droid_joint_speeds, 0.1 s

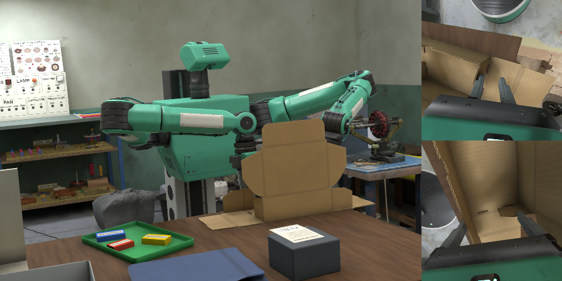R joints 105 28 -101 108 -85 81 -4, 543 -62 74, 12 0 -99, 99 -12 12, 110. L joints 114 46 -119 108 114 -63 49, 554 185 53, -2 -27 -96, 5 96 -27, 31. Torso joints 475. Base. Camera 2001 -820 472, -91 40 -14, 41 91 -6

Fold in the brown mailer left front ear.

[0.01, 0.00, 0.01, 0.00, 0.01, 0.01, 0.00, 0.00, 0.06, -0.13, -0.02, 0.29, -0.07, 0.22, 0.39, 0.71, -0.004, 0.000, 0.000, 0.00]
